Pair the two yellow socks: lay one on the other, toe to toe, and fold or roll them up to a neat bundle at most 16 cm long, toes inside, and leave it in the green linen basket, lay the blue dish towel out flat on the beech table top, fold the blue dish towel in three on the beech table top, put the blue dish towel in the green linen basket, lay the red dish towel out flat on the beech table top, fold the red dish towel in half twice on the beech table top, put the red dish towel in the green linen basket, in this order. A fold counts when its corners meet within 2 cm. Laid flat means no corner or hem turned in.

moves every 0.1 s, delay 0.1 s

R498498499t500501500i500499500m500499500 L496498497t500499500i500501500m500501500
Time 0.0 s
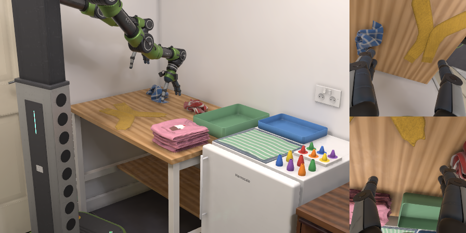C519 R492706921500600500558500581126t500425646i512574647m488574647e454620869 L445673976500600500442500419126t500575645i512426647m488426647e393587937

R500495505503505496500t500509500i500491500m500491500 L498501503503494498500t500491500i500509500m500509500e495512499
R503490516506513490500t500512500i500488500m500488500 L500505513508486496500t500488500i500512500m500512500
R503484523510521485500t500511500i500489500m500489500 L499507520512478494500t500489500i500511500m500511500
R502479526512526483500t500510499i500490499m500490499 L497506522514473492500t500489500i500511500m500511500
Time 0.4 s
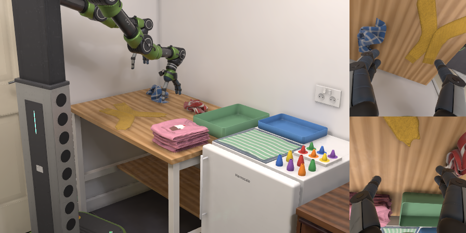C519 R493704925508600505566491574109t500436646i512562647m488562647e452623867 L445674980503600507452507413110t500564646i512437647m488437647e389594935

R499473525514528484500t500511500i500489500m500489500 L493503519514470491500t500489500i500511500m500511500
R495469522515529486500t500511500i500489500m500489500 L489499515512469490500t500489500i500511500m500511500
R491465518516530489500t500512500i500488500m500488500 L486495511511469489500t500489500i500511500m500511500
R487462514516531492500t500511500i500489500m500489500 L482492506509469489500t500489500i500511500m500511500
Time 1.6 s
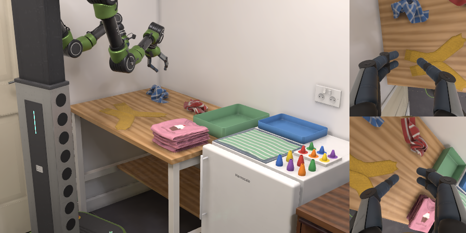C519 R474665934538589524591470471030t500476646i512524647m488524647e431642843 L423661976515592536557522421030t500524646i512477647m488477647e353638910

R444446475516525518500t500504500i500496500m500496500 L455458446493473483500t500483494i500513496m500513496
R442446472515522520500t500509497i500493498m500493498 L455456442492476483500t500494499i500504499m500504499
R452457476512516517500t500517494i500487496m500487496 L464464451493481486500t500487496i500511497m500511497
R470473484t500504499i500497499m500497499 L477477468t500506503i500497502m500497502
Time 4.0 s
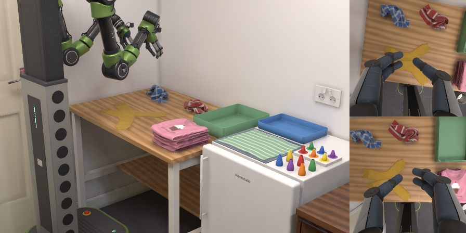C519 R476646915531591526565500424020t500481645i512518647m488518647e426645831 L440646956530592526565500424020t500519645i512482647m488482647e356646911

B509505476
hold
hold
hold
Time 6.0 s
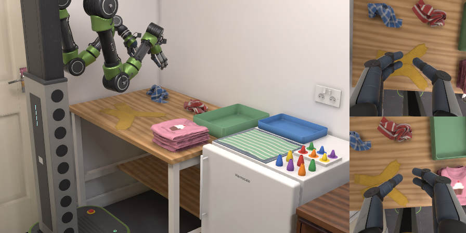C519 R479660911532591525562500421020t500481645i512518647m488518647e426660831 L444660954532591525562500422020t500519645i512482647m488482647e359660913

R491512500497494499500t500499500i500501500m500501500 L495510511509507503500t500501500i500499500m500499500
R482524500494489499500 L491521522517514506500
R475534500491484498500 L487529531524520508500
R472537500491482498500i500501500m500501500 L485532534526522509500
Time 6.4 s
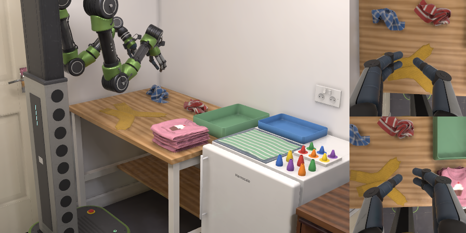C519 R474668912531592523571494429021t500480645i512518647m488518647e424661829 L442667961531588537549518415022t500520645i512481647m488481647e358661913

R470539499491481498500 L483533532527524510500
R470540498491481498500 L482534529526525511500
R469540496490480499500 L481536525524528512500
R468540494490480499500 L480537522521530514500
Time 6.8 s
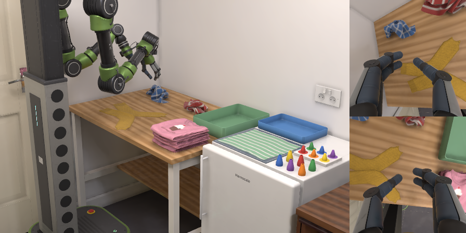C519 R466679911529594520582487445022t500480645i512519647m488519647e420661826 L437676970533580550525544414022t500520645i512481647m488481647e353661910

R467540492491479500500 L478538517519532516500
R466540491491479500500 L477538512518533517500
R466539489491479500500 L474539507515534518500
R466538488492479500500 L472539502511535518500
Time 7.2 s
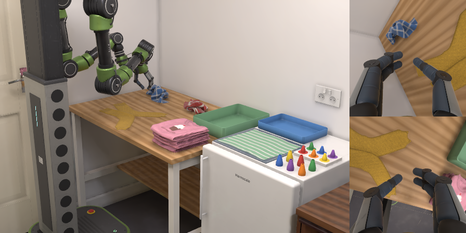C519 R455692909525595516593481467022t500480645i512519647m488519647e417662822 L430689976538576553485562423022t500520645i512481647m488481647e349662906

R466537485492479501500 L471539498507536519500
R467536484492479502500 L469539494505536520500
R467536482492479502500 L467539490503536520500
R467535481493479502500 L464539486502535520500
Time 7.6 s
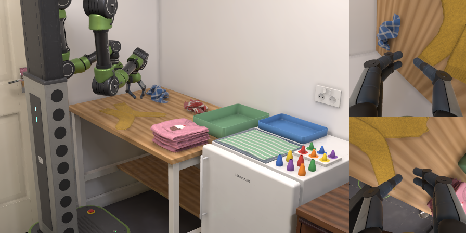C519 R443706903520597512598480494022t500480645i512519647m488519647e414662818 L419703974541582541440558445022t500520645i512481647m488481647e345662903

R467534479493480502500 L461538483498535520500
R468532477493480503500 L459536480494534520500
R469531476493480504500 L456534477491534520500
R470531475493480504500 L455533475489533520500
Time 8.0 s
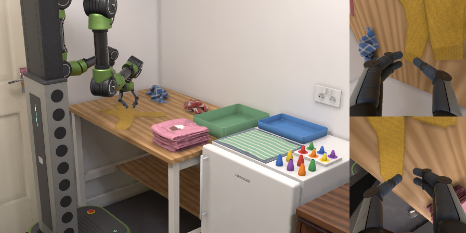C519 R434715897516598509597483515022t500480645i512519647m488519647e413662814 L408714969536590524415542468022t500520645i512481647m488481647e342662900

R470530474493481504500 L453534473489533521500
R472528475494482503500 L455531474489531520500
R479520481495487503500 L466522481492523514500
R488511489 L480512489495513508500
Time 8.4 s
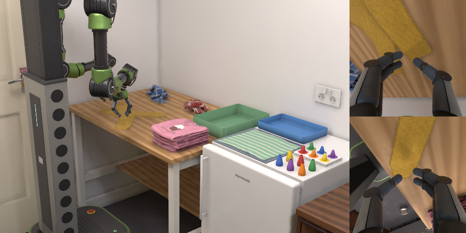C519 R425724889511599505593488535022t500480645i512519647m488519647e412662810 L394724960520598502402520495022t500520645i512481647m488481647e340662898

R495504496499497501500
hold
hold
hold
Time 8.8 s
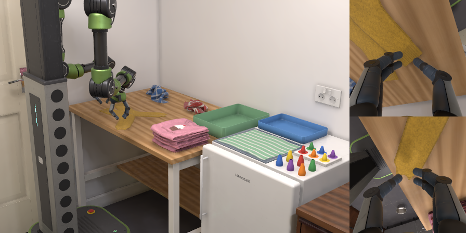C519 R424726889510599504592490538022t500480645i512519647m488519647e412662810 L391726959517598500402517500022t500520645i512481647m488481647e339662897

hold
L500499499
R501500499 L501500499
hold
L501500499
hold
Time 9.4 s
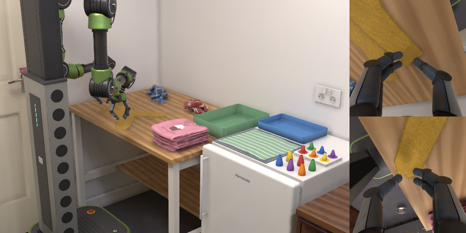C519 R424726889510599504592490538022t500480645i512519647m488519647e412662810 L392726959517598500402517500022t500520645i512481647m488481647e340662898

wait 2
R498506501499500503500 L499506498501502505500
R498513501498500505500 L499513497501504510500
R498519502497500507500 L499519496501505514500
R498520502497500508500 L499520496501505514500
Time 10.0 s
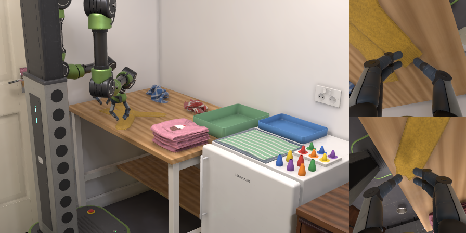C519 R424728889506600503592493538022t500480645i512519647m488519647e412662812 L392728959511599500401511502022t500520645i512481647m488481647e341662900

R498515501 L499514497501504511500
hold
hold
hold
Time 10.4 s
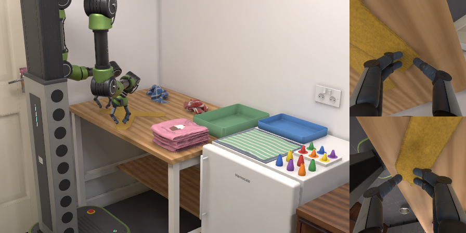C519 R423733890500600500593500538022t500480645i512519647m488519647e413662815 L391733958500600501400500506022t500520645i512481647m488481647e344662902

hold
hold
R500501500 L500501500
R500504500 L500504500
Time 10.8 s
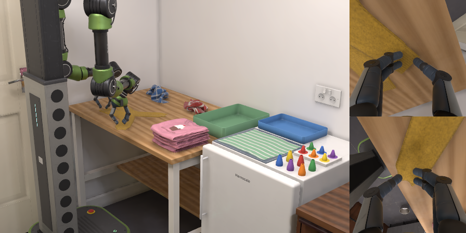C519 R423733889500600500593500538022t500480645i512519647m488519647e413662815 L391733958499600501400499506022t500520645i512481647m488481647e344662902

R499506499 L499506499
R499507499 L499507499
R499507499 L499507499
R500507500 L500507499
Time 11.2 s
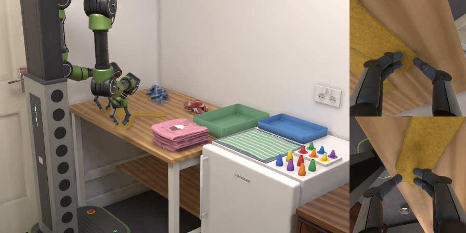C519 R423735889500600500593500538022t500480645i512519647m488519647e413662815 L391735958499600501400499506022t500520645i512481647m488481647e344662902

R500507499 L500507499
R500507499 L500507499
R500507499 L499507499
R499507500 L499507499
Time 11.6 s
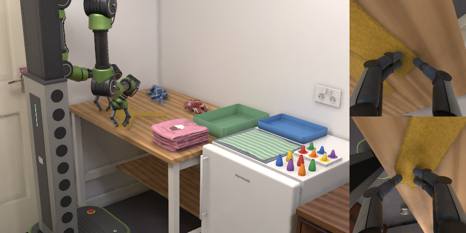C519 R423737889500600500593500538022t500480645i512519647m488519647e413662816 L391737958499600501400499506022t500520645i512481647m488481647e344662903

R499507500 L499507500
R499507499 L500507500
R499499499 L499499499
Rt500500501
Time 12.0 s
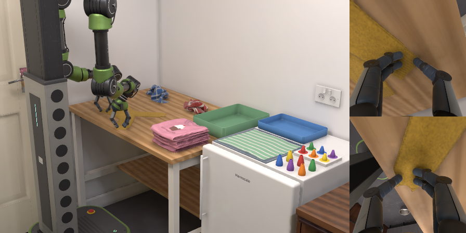C519 R423738890501600501593499538021t500480645i512519646m488519646e414662816 L391738958500600501400500506021t500520645i512482646m488482646e345662903

Li500499501
Lm500499500
hold
hold
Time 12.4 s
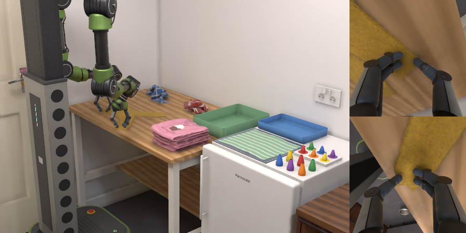C519 R423738890500600500593500538022t500480646i512519646m488519646e414662816 L391738958500600501400500506022t500520645i512481647m488481646e344662903

R499501499 L500501499i500499500
R500502499
hold
hold
hold
